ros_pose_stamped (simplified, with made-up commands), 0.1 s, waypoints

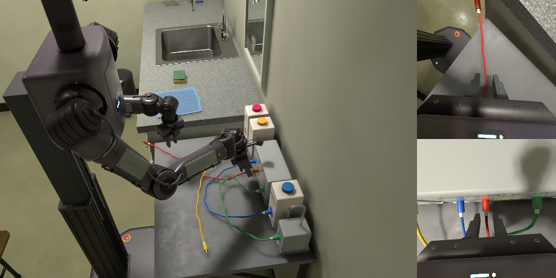R 560 28 60, 32 1 -95, 4 -100 0, 26. L 256 223 88, -6 8 -99, 81 59 0, 26. Base. Camera 337 -855 1057, 6 74 -67, 99 -12 -5
right_pose: {position: {x: 0.5598, y: 0.0278, z: 0.0600}, orientation: {x: -0.987, y: -0.019, z: -0.162, w: 0.003}}
right_gripper: {position: 0.0256}
left_pose: {position: {x: 0.2563, y: 0.2234, z: 0.0876}, orientation: {x: -0.452, y: -0.890, z: -0.023, w: 0.047}}
left_gripper: {position: 0.0256}
base: {forward: 0.0000, left: 0.0000, turn_left: 0.000}

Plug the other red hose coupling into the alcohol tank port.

right_pose: {position: {x: 0.5605, y: 0.0281, z: 0.0594}, orientation: {x: -0.986, y: -0.020, z: -0.165, w: 0.004}}
left_pose: {position: {x: 0.2570, y: 0.2236, z: 0.0873}, orientation: {x: -0.458, y: -0.887, z: -0.024, w: 0.048}}
base: {forward: 0.0004, left: 0.0000, turn_left: 0.000}
